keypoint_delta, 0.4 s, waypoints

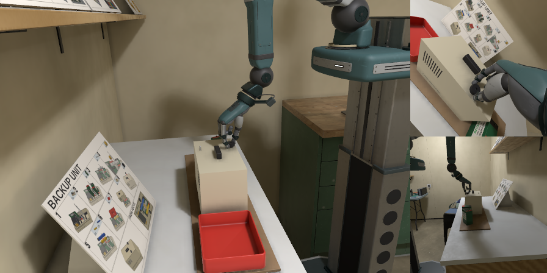R 66 401 1019, -1 100 2, -95 0 -31, 4, tips 4 34 125, 25 62 126, 6 43 70. Camera 587, -2 35 94, 100 5 0

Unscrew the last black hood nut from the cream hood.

R500500499496501500505501502t493500500i507499500m500500499
